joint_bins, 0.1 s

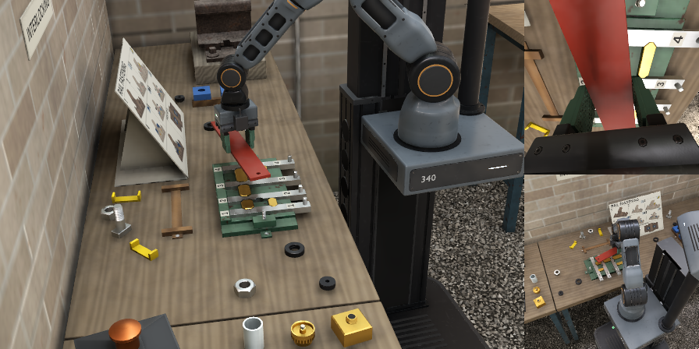R joints 109 36 104 -1 41 65, -89 -435 118, -1 0 -100, -12 99 0, 50. Torso joints 541. Base. Camera 1400 -677 874, -85 17 -49, 22 97 -4

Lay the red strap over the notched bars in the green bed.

121 127 136 128 121 144 108 128 128 128 128
